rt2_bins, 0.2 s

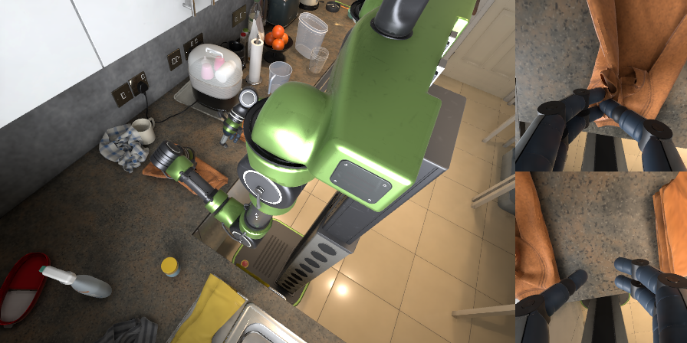R 424 -91 1022, 13 0 -99, -10 -99 -1, 30, tips 0 -24 146, 12 23 147, -12 23 147. L 458 136 1002, 0 0 -100, 12 -99 0, 0, tips 0 7 144, 12 -4 146, -12 -3 147. Base. Camera 3 482 1903, 23 -49 -84, -84 -54 9

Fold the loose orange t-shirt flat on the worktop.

0 128 128 128 128 128 128 194 128 128 128 128 128 128 128 128 128 128 116 122 128 127 117 255 128 128 128 128 128 128 128 128 128 128 128 128
